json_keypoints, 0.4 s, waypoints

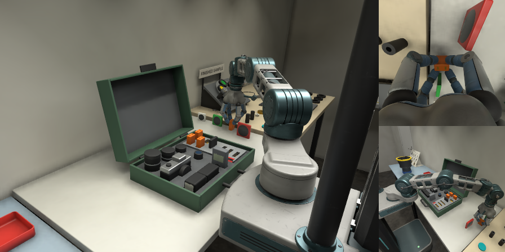R 497 -553 53, 0 0 -100, 62 78 0, 29, tips 0 -24 157, 24 0 157, 0 24 157, -24 0 156. Base. Camera -92 680 563, 53 -76 -38, -81 -58 4
{"arm": {"points": [496.6, -553.0, 172.9, 481.3, -572.3, 52.9, 512.2, -533.7, 52.9], "thumb": [0.0, -24.2, 156.6], "index": [24.1, 0.0, 156.7], "middle": [0.0, 24.2, 156.6], "ring": [-24.1, 0.0, 156.5]}, "base": [0.0, 0.0, 0.000]}

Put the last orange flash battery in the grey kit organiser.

{"arm": {"points": [493.7, -534.8, 210.9, 483.1, -548.3, 90.9, 504.9, -521.5, 90.9], "thumb": [0.0, -16.1, 153.3], "index": [10.8, 0.0, 150.6], "middle": [0.0, 11.0, 150.7], "ring": [-10.8, 0.0, 150.5]}, "base": [0.1, 0.0, 0.000]}
